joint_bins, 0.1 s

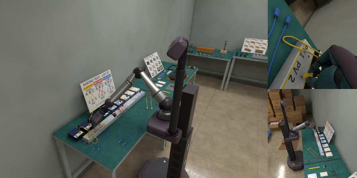R joints 14 61 51 97 -27 6 -65, 554 301 74, 38 9 -92, -1 100 9, 0, tips 13 37 124, 16 57 126, 7 45 63, -10 43 56, -22 42 51. Torso joints 687. Base. Camera -328 1086 1040, 47 -75 -47, -85 -53 0

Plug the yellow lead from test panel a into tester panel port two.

128 129 128 128 127 128 127 0 128 128 128 128 128 128 128 128 128 128 128 128 128 128 128 128 128 128 128
